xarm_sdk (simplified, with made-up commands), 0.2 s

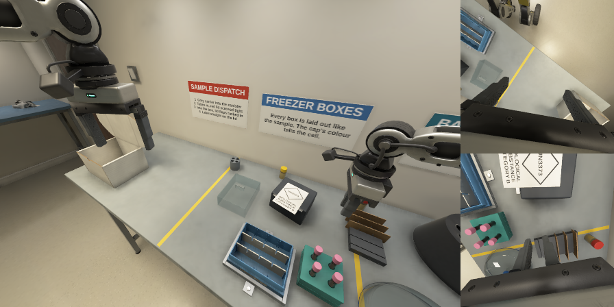R 431 -267 132, -1 0 -100, 92 -40 -1, 22. L 402 287 312, 0 0 -100, 0 100 0, 110. Base. Camera 128 11 481, 83 10 -55, 12 -99 0
right.set_servo_cartesian([430.9, -267.4, 131.6, -179.6, 0.3, 66.4])
right.set_gripper_position(171)
left.set_servo_cartesian([401.5, 286.6, 312.0, -179.9, 0.2, 180.0])
left.set_gripper_position(850)
base.move(0.0, 0.0, 0.0)

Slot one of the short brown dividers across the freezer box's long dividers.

right.set_servo_cartesian([459.1, -325.4, 126.0, -180.1, 0.0, 65.8])
left.set_servo_cartesian([401.6, 286.6, 311.7, -179.9, 0.1, 180.0])
